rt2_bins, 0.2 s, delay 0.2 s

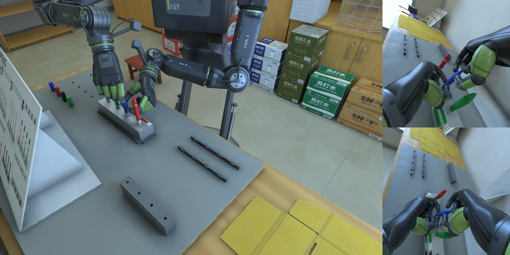R 467 -85 939, -4 1 -100, 83 56 -3, 7, tips 18 31 107, 18 63 108, 7 44 74, -10 40 64, -22 39 57. L 469 -85 898, 78 -48 -39, -52 -85 0, 1, tips 18 -35 106, 19 -56 108, 7 -45 62, -11 -43 56, -22 -41 51. Base. Camera 981 314 1361, -71 -26 -66, -32 95 -3

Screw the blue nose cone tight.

0 128 128 128 129 126 193 236 128 128 128 128 128 128 128 128 128 128 128 128 128 128 129 128 128 128 128 128 128 254 128 128 128 128 128 128 128 128 128 128 128 128 128 128 128 128 128 128
